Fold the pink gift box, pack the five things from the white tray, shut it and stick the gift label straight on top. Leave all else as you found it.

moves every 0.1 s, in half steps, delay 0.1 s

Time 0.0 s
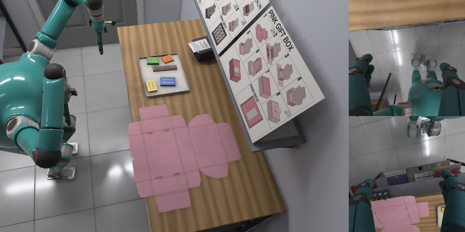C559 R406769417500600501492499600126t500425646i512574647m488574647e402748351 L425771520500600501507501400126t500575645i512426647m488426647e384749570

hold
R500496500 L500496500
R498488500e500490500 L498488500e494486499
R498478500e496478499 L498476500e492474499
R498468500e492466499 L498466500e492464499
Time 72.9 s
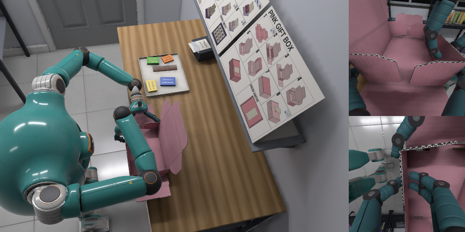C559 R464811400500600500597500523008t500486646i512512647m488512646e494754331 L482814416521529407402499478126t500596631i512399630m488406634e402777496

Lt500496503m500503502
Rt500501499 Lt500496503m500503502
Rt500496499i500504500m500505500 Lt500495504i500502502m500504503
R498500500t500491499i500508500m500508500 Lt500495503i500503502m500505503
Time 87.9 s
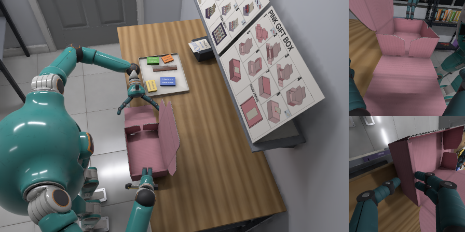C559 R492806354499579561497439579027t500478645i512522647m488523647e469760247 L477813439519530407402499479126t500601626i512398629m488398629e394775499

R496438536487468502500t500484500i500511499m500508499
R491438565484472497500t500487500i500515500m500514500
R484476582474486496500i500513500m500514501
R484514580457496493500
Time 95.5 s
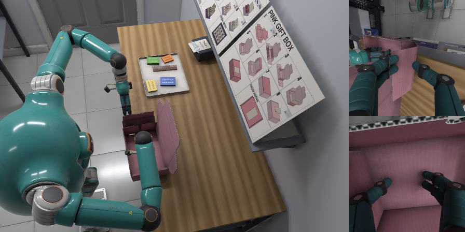C559 R487819378500600502481499598059t500461646i512537646m488538647e496762302 L463792430515581444480558579026t500519646i512477648m488475648e393750504

Li500504499m500503500
Lm500504500
L504504501m500504500
hold
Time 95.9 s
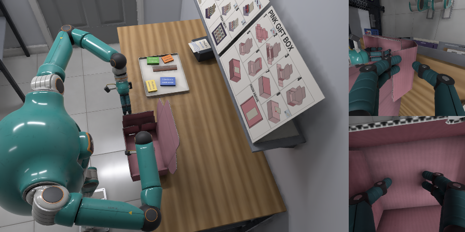C559 R487819378500600502481498598059t500461646i512537646m488538647e496762302 L463792430515581444480558579021t500519646i512482647m488480647e392750504

Lm500502500
hold
Lm500500499
L506510503490500498500
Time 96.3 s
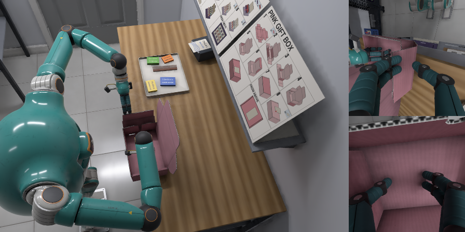C559 R487819378500600502481498598059t500461646i512537646m488538647e496762302 L463792430515581444480558579020t500519646i512482646m488483647e393750504

Rt500504500 L509524506473502493500
L511536508459502491500
L513538508457500489500
L515538505457500489500i500499501m500499501
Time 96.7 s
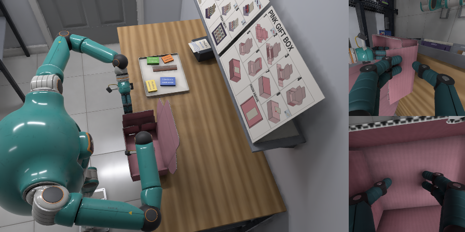C559 R487820378500600502481498598059t500461645i512537646m488538647e496763302 L465797431518566427484575564019t500519646i512483646m488483646e387759503

L514538500457500491500
L515536493463500492500e489580468
L520532487475500494500
L522522479485500495500
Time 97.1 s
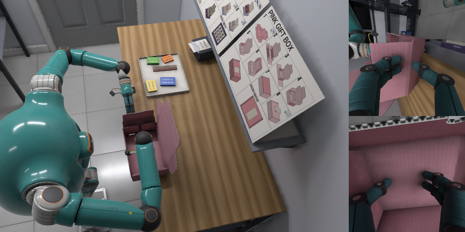C559 R487820378500600502481498598059t500461645i512537646m488538647e496763302 L468804430522540411491592539020t500519646i512482647m488482647e382778497

Rt500505502 L524508470490500498500i500499500
L520498467
L515498472
L511498473504500501500
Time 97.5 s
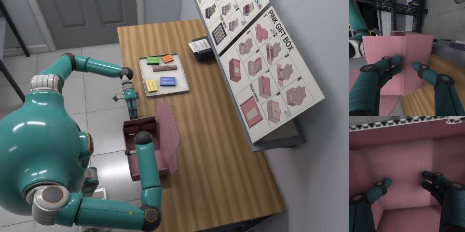C559 R487819378500600502481498598059t500461645i512537646m488538647e495763302 L472805424522534409492594533020t500519646i512482647m488482647e385786493

L509494471506500501500i500501500
L506494477
L504498487502500502500
L503502494502500502500i500499500m500497501
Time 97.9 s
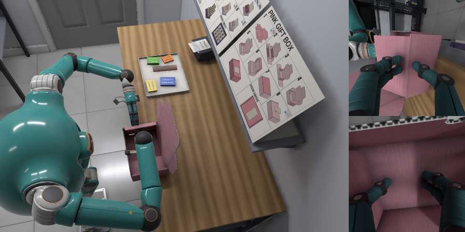C559 R487819378500600502481499598059t500461646i512537646m488538647e496762302 L473803419522537410492593536018t500519646i512483646m488484646e388785493

Lm500496501
Lm500496502
L503502494508500501500i500498501
L506500489523500506500m500496502
